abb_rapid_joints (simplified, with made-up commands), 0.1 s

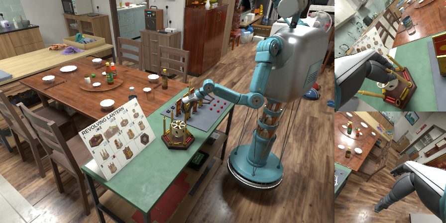R joints 121 21 -60 83 77 -115 57, 460 -109 691, 0 0 -100, 100 0 0, 96, tips 15 -12 123, 21 106 124, 4 106 125. L joints -14 22 54 107 21 -71 15, 259 641 180, 8 2 -100, -57 -82 -7, 4, tips 16 -40 125, 21 -62 127, 4 -56 125. Torso joints 404. Base. Camera -550 1433 927, 65 -51 -55, -62 -79 0
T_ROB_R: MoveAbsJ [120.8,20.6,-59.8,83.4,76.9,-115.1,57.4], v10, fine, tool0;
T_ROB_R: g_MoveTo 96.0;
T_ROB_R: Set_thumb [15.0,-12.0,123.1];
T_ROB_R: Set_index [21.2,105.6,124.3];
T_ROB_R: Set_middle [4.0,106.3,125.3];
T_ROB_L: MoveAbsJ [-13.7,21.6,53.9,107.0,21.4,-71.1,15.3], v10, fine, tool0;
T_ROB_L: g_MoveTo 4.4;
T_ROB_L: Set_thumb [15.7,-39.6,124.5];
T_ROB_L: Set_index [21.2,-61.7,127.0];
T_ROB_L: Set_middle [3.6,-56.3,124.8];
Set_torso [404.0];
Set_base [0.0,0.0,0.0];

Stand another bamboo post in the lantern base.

T_ROB_L: MoveAbsJ [-13.7,21.2,53.6,106.1,21.1,-69.9,15.0], v50, fine, tool0;
T_ROB_L: g_MoveTo 0.0;
T_ROB_L: Set_thumb [15.0,-48.8,121.5];
T_ROB_L: Set_index [20.7,-56.5,125.7];
T_ROB_L: Set_middle [4.4,-51.9,123.1];
Set_base [-0.2,0.2,0.0];
